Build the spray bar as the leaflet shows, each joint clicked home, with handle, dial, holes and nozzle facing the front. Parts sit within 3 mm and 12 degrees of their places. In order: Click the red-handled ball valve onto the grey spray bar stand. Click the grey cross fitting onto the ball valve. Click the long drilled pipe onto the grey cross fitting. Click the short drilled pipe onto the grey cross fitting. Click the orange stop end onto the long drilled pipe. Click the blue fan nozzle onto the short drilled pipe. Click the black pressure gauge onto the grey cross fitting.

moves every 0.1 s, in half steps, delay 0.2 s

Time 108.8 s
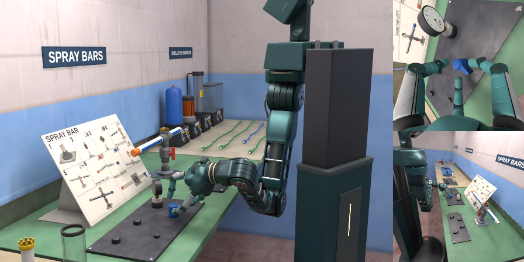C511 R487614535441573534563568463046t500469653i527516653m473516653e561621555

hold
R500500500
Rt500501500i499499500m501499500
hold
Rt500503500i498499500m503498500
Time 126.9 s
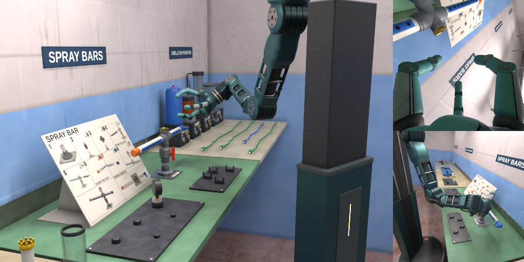C511 R488559655413507451517411458071t500456652i538522652m462522653e563554617

R485544430468504480500
R487542430470504482500
R487542430470504482500
R487542430468504480500
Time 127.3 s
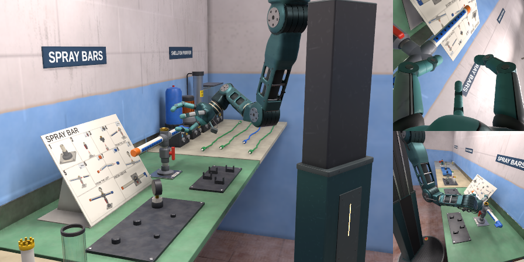C511 R485568639412508452502402480071t500456652i538522652m462522653e563558606

R489540430468504480500
R489540430470506480500
R489540430470506480500
R489538430470504480500
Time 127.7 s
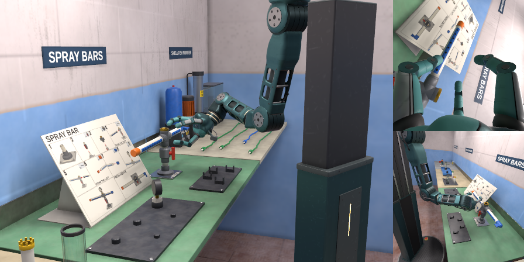C511 R482577624412509454488401504071t500456652i538522652m462522653e565561597

R489538428470504480500
R489538428470506480500
R491536430470506480500
R495536430470506480500
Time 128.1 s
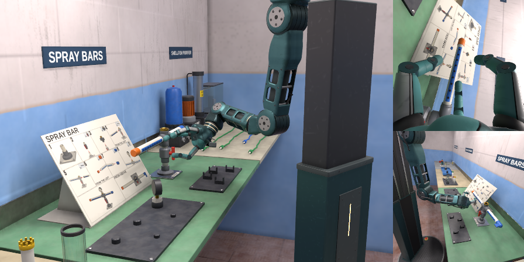C511 R480586609411512455474407527071t500456652i538522652m462522653e568563589

R497536430470506480500
R499536428470506480500
R501534424470508480500
R509534416470512482500
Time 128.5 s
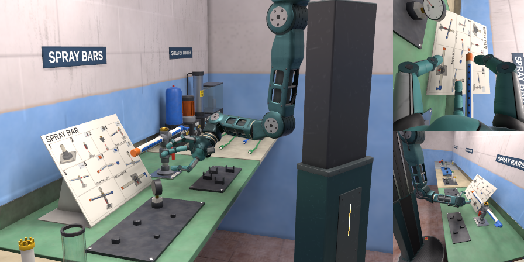C511 R479594593411515456463421548071t500456652i538522652m462522653e571563584

R517534412470514484500
R527530416472514486500
R531524426476512486500
R528518442482510490500
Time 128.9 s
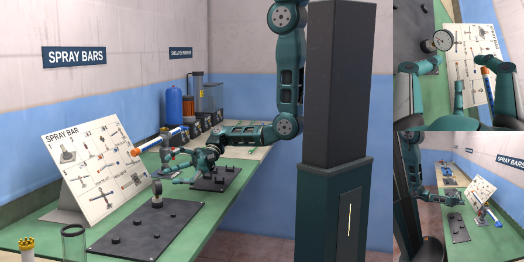C511 R481602575409517461459439568071t500456652i538522652m462522653e579563578

R520514460488508494500
R510508480494504496500
hold
R500500500
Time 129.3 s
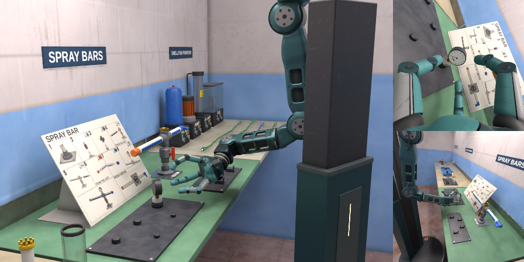C511 R486605564408519466461451578071t500456652i538522652m462522653e589562574

hold
R498500500
R484502494
R470506488
R462508486
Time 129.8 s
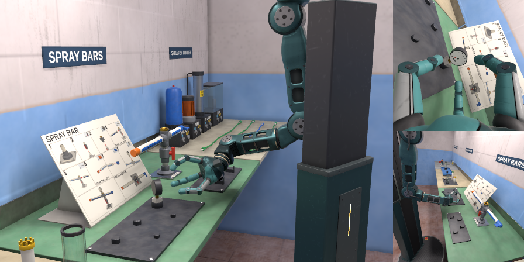C511 R486606564408519466461451578071t500456652i538522652m462522653e589562574

R462508486
R462506486
R466506488
R470506490
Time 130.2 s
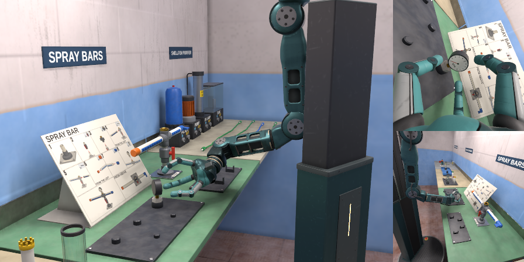C511 R479607561408519466461451578071t500456652i538522652m462522653e584563577

R474506490
R484504494
hold
hold
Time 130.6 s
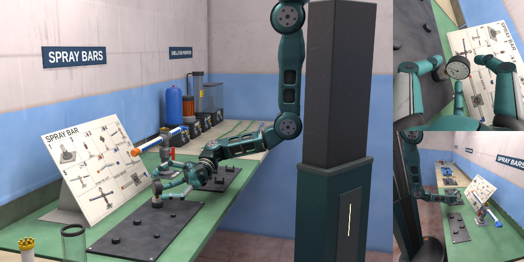C511 R472608559408519466461451578071t500456652i538522652m462522653e578563579

R502500500m501500500
Rt500505499i494496499m507496499
Rt500502500i498499500m502499500
Rt500505500i496498500m504498500
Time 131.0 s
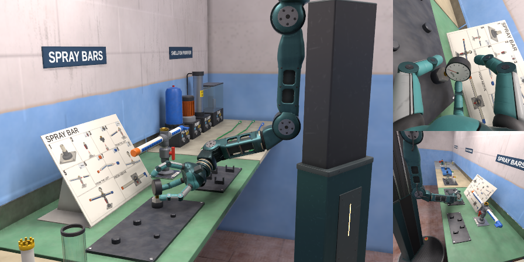C511 R471609558408519466461451578071t500456652i538522652m462522653e577563579

Rt500504501i497498501m504498501
Rt500504500m504498500
Rt500505500i496498500m505497500
Rt500505500i495497500m505497500
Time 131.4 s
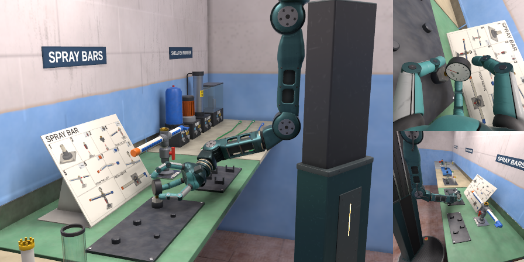C511 R471609558408519466461451578059t500462653i533519652m468519653e577563579

Rt500505500m505497500
Rt500505500i496497500m505497500
Rt500501500i498499499m503498499
Rt500513495i482490493m518490492
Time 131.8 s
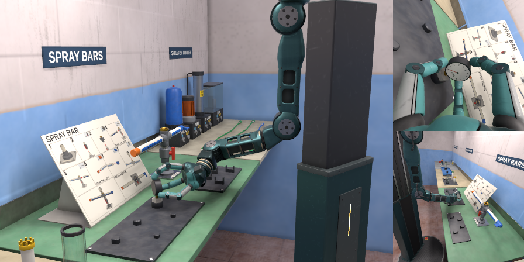C511 R471609559408519466461451578050t500467653i530517653m472516653e577563579

Rt500525489i468482483m531482482
Rt500532484i461478475m539478474
hold
hold
R502478500t500530485m537479475
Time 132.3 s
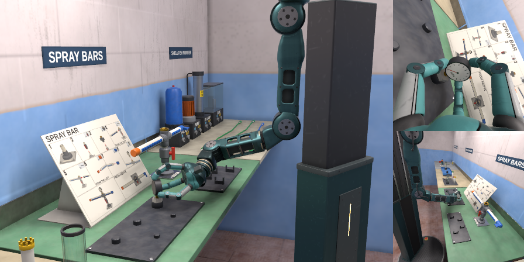C511 R471609558408519466461451578045t500469652i528516652m474515652e577563579

R502456504
R502442514500502500500
R500440528500508500500
R498440552500514500500
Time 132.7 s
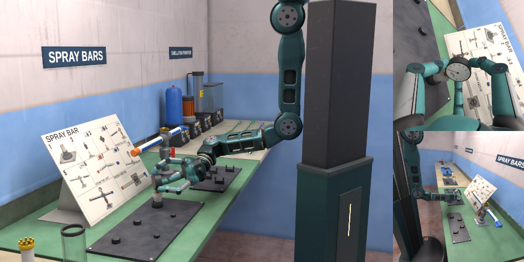C511 R471603559408520466461451578045t500470652i528516652m474515652e579563579

R499442574498518502500
R499440584498520502500
R501440586500520502500
R501442586500520502500
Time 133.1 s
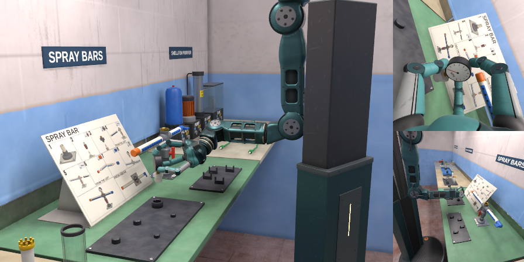C511 R471590572405519476469451582045t500470652i528516652m474515652e582563578

R501442586500520502500
R503440586500522502500
R503440586502522502500
R503442586502522502500
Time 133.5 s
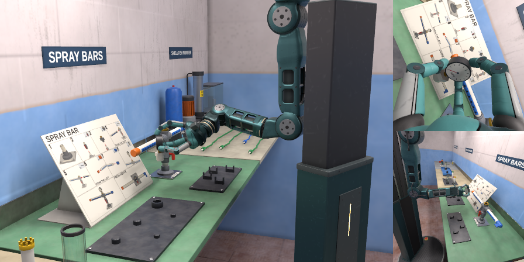C511 R471577591402518490482451585045t500470652i528516652m474515652e581563577

R501444586500520502500
R499446588500520502500
R497448590502522502500
R495452592502522502500
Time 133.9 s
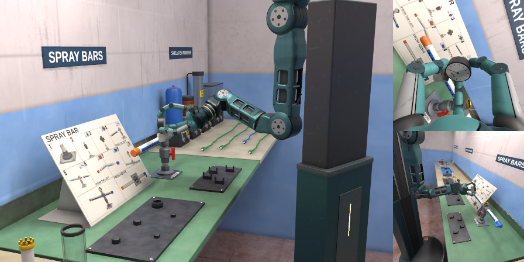C511 R472565610402518505495450587045t500470652i528516652m474515652e576563579

R495454594500522502500
R495462596500522500500
R497472594502520500500
R499492580502518500500
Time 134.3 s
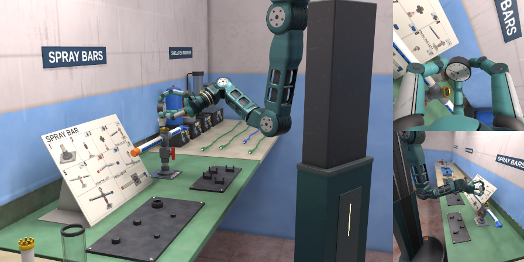C511 R471554631404516521510450586045t500470652i528516652m474515652e569563587

R501510562500514500500
R500526536500508500500
R502532512
R502522500
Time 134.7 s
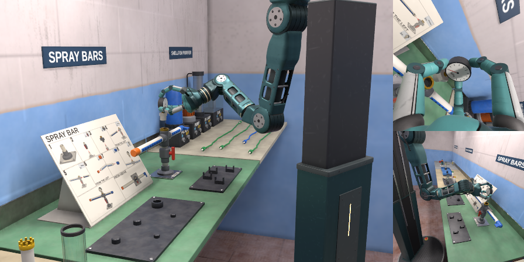C511 R471554647407517531519450584045t500470652i528516652m474515652e564561595

R500508498500502498500
R500500500
R500500500500500500500
hold
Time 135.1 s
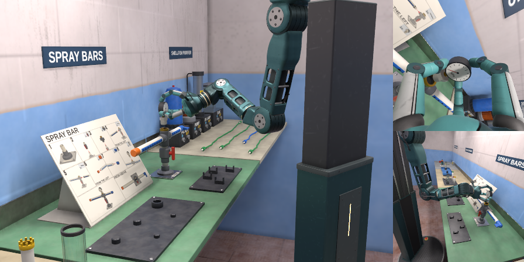C511 R471558648407517533520449584045t500470652i528516652m474515652e565562594

hold
R502508500
R502516498498500500500
R500518498
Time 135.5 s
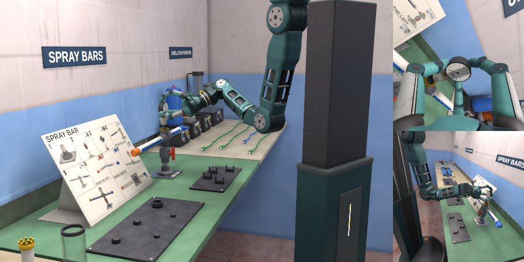C511 R471558648407517532520449584045t500470652i528516652m474515652e565562594

R500514500498500500500
R500512500m537480476
R500512500
R500514500
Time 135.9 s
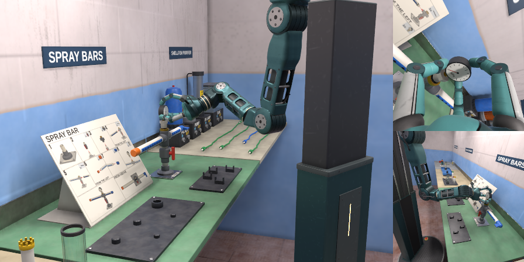C511 R471562648407517532520450585045t500470652i528516652m474515652e566562593

R500512500
R500508500m538480476
hold
hold
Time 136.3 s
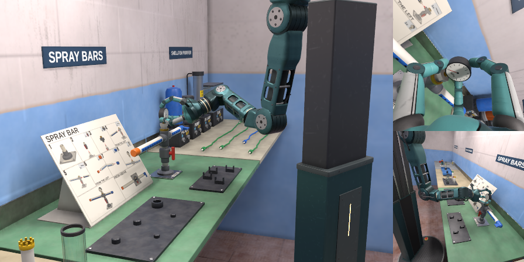C511 R471564648407517532520450585045t500470651i528516652m474515652e566562592

hold
R500508500m538480476
R500518500m538480476
R500522498m538480476
R500524500m538480476
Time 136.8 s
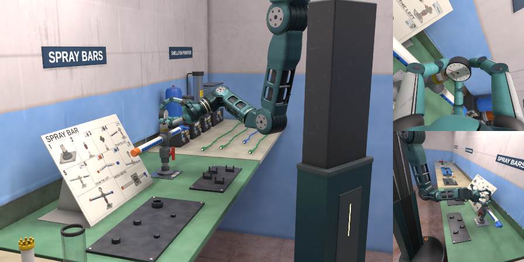C511 R471566648407518532520450585045t500470651i528516652m474515652e566562592

R500532500m538480476
R500538500m537480476
R498538500
R498536500
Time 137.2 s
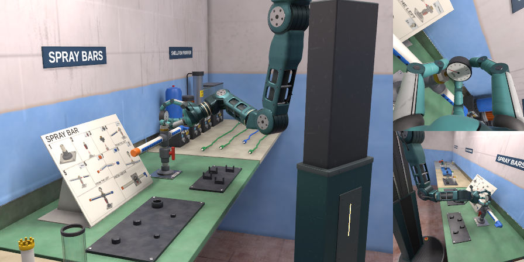C511 R471567648406514532521450584045t500470651i529517652m475515652e567562592

hold
hold
R500522498
R500512498
R498502498
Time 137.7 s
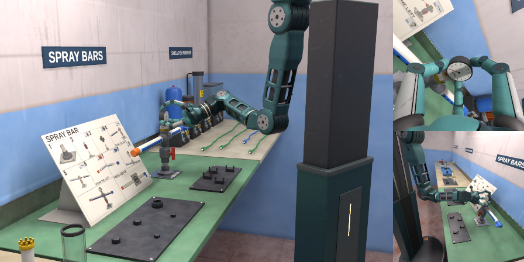C511 R471567648406514533522450584044t500471651i530517652m475514651e567562592

R500492498
R500492498
hold
hold
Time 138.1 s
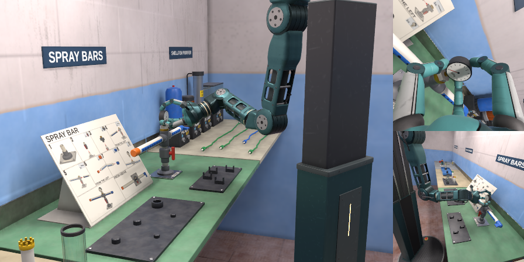C511 R471567648407517532520451584045t500470651i529517652m475515652e567562592

R500496498i462478477
R500498500t500523490i470483484m529483483
Rt500508497i489494496m511494496
Rt500499500i500500501m500500501
Rt500499500i501500500m499500500
R498500500t500499500i501501500m499500500
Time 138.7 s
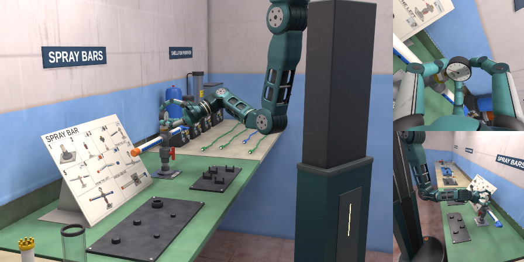C511 R471567648407517532520450584046t500469651i529517652m474515652e567562592

Rt500499499i502501499m499500499
Rt500495500i505503500m495503500
Rt500492501i506503501m492505500
Ri504502501
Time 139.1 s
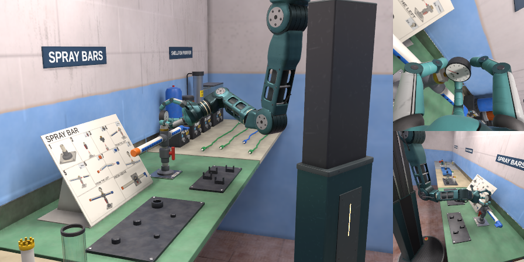C511 R471567648407517532520450584052t500466651i531518652m471517652e566562592

Rm496502500
R504500498t500497500i502501500m498501500
R520498492t500497500i503502500m497501500
R538494488t500497500
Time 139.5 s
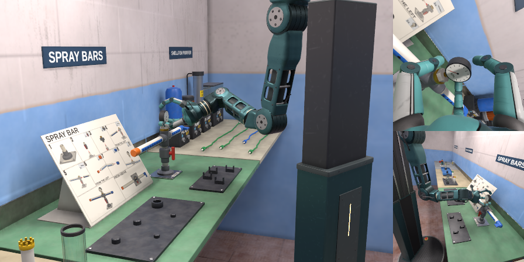C511 R471567648407517532520450585065t500459652i535520653m464521652e566562592

R554490482
R564486477
R566488475
R564488477
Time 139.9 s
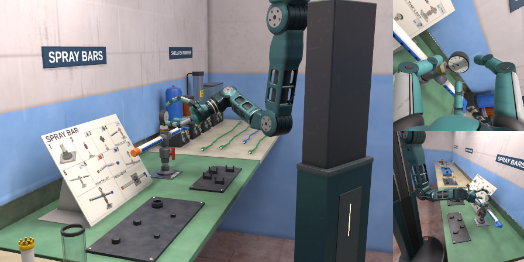C511 R480565645407518532520451585071t500456652i538522653m462522652e570563588

R552490482
R538494488
R522496494
hold
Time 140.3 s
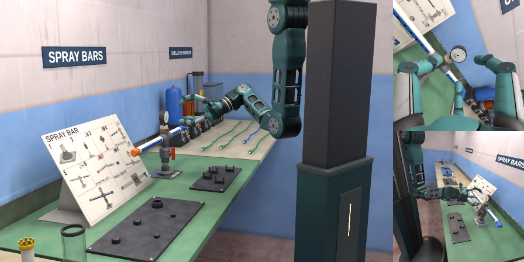C511 R493563640407518532520451585071t500456652i538522653m462522652e575563580

hold
hold
hold
hold
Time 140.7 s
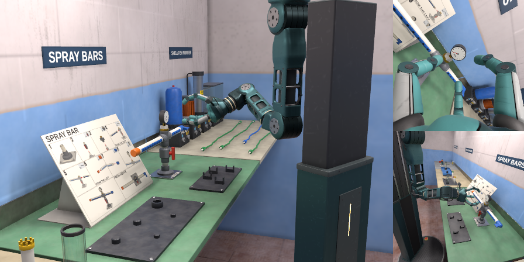C511 R494562640407518532520450585071t500456652i538522653m462522652e576563578

hold
hold
hold
hold
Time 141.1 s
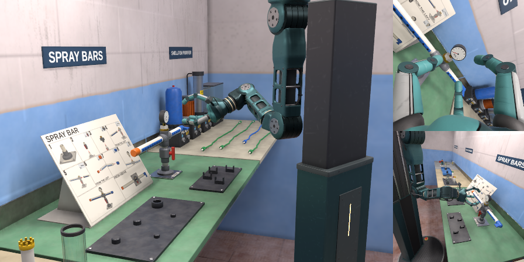C511 R494562640407518532520450585071t500456652i538522653m462522652e576563578

hold
hold
hold
hold
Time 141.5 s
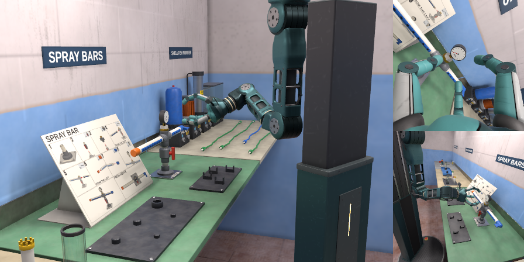C511 R494562640407518532520450585071t500456652i538522653m462522652e576563578

done
